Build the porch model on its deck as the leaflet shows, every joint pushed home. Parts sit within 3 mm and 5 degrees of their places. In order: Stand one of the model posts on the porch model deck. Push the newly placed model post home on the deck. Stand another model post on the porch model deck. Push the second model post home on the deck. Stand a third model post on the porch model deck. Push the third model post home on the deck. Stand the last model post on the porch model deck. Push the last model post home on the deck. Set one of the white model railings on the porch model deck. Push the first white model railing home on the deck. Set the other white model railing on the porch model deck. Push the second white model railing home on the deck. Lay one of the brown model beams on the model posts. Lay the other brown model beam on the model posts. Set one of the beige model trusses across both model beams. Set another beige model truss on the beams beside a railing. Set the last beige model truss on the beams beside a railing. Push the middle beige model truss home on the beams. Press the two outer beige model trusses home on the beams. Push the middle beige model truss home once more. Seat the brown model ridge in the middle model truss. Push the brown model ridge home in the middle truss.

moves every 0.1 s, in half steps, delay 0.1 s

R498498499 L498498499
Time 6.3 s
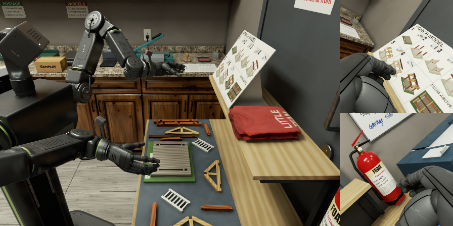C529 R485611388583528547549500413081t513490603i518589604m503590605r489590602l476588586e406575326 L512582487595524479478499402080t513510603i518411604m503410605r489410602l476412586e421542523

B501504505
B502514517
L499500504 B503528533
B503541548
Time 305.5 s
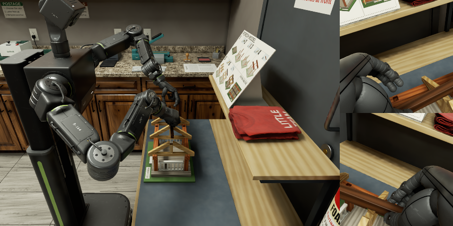C529 R502636471500591542600500501008t513530604i518549607m503550605r491534556l482533550e451614383 L501631498499588452400497496033t512484605i519438606m506438605r492466556l482467550e453567585

L496526482
L498526484
L498522486
L498514490
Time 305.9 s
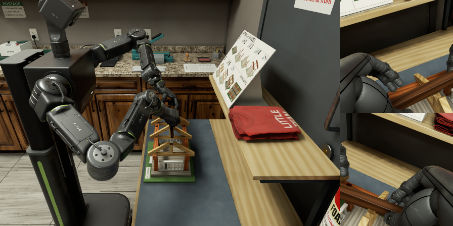C529 R502636471500591542600500501008t513530604i518549607m503550605r491534556l482533550e451614383 L501636495499588452400497496033t512484605i519438606m506438605r492466556l482467550e456570582

hold
hold
hold
hold
hold
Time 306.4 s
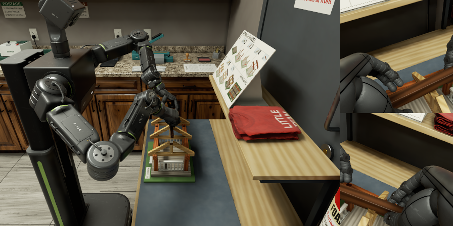C529 R502636471500591542600500501008t513530604i518549607m503550605r491534556l482533550e451614383 L501637494499588452400497496033t512484605i519438606m506438605r492466556l482467550e456571582

L498500502
hold
L498500502
L498498502
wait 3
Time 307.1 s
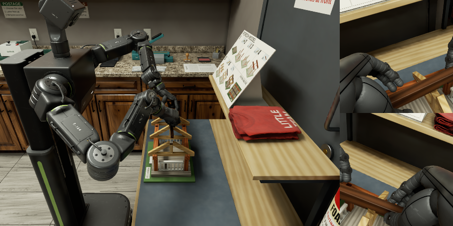C529 R502636471500591542600500501008t513530604i518549607m503550605r491534556l482533550e451614383 L501637495499588452400497496033t512484605i519438606m506438605r492466556l482467550e456571582

Lt501487500i498508500m498508501
Lt502486500i499507501
Li499507501m498509501
Lt501494500i500508500m499508499
Li499509499
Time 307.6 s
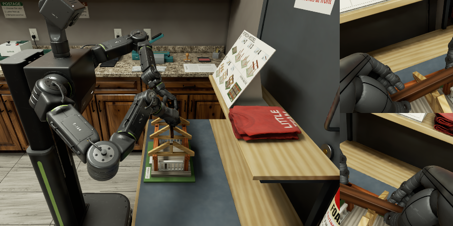C529 R502636471500591542600500501008t513530604i518549607m503550605r491534556l482533550e451614383 L501637495499588452400497496012t514471605i518445607m503446606r492466556l482467550e456571582

Lm500505499
Lt499497499i499507498m501506498
Lt499494498i500509497m501506498
Lt499491497m501506497
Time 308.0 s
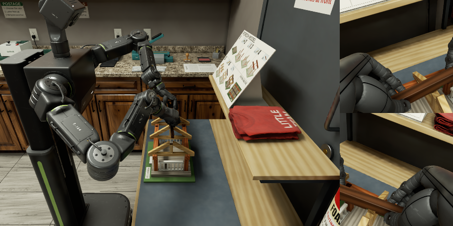C529 R502636471500591542600500501008t512530604i518549607m503550605r491534556l482533550e451614383 L501637495499588452400497496008t514472605i517451606m504451606r492466556l482467550e456571582

Lt500488496
Lt500485494i499507497m500503497
Lt500483494m499502498
hold
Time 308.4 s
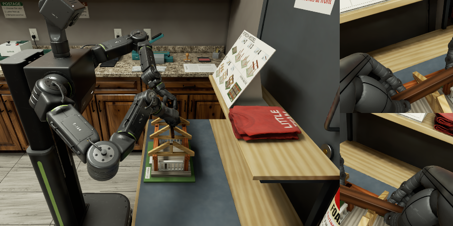C529 R502636471500591542600500501008t512530604i518549607m503550605r491534556l482533550e451614383 L501637495499588452400497496007t514471605i518452606m504451605r492466556l482467550e456571582

hold
R498504500502502498500 L500504500502502498500
R498510500504504498500 L500506502504504498500
R496514500506506496500 L502510502506504496500
